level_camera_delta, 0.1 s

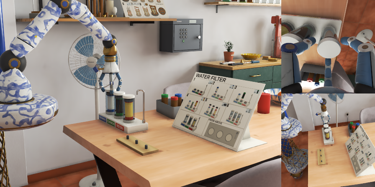R -156 351 1805, 1 100 -1, -14 1 99, 69, tips 0 -42 147, 37 21 147, -37 21 147. Base. Camera 519, 0 20 98, 100 0 0

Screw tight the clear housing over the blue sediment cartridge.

R500499501499442501501t500500500i501500500m499501500 B500500500
